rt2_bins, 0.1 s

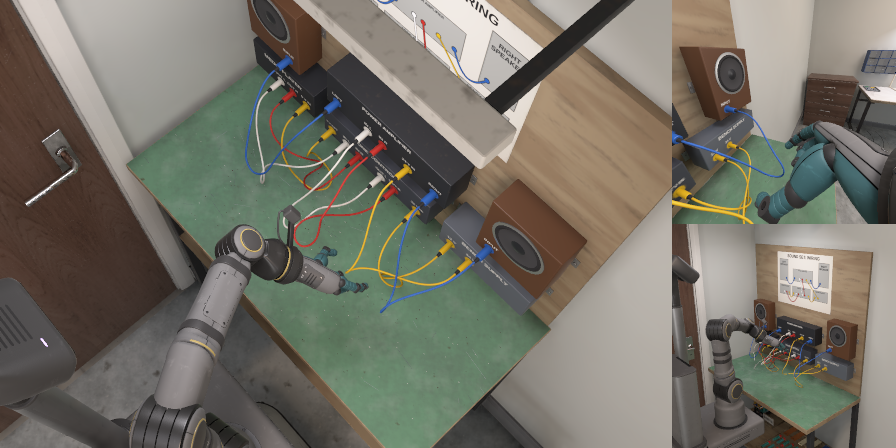R 431 73 263, 68 1 -73, -1 -100 -2, 45, tips 13 2 101, 12 82 104, 5 36 62. Base. Camera 99 -264 1593, 26 29 -92, 74 -67 0

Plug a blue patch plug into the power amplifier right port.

0 126 128 128 128 127 128 66 127 128 128 128 130 127 128 128 128 128 128 128
